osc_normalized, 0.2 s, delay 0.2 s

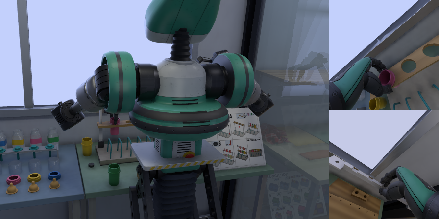R 577 -384 339, 16 -2 -99, 99 -4 16, 3, tips 16 37 124, 24 55 125, 7 56 124, -10 43 56, -22 41 51. L 570 104 162, 1 0 -100, -100 1 -1, 38, tips 15 -19 124, 24 -73 125, 6 -72 125, -11 -43 56, -22 -42 51. Base. Camera -944 391 724, 89 -33 -31, -32 -94 6

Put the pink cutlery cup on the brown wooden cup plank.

[0.000, 0.000, 0.000, 0.000, 0.000, 0.000, 1.00, 0.000, 0.000, 0.000, 0.000, 0.000, 0.000, 0.000, 0.000, 0.000, 0.000, 0.000, 0.000, 0.000, 0.000, 0.000, 0.000, 0.000, 0.000, 0.000, 0.000, 0.000, 0.24, -0.006, 0.129, 0.028, 0.007, -0.073, 0.015, -0.001, -0.061, 0.016, 0.000, 0.000, 0.000, 0.000, 0.000, 0.000, 0.000, 0.000, 0.000]
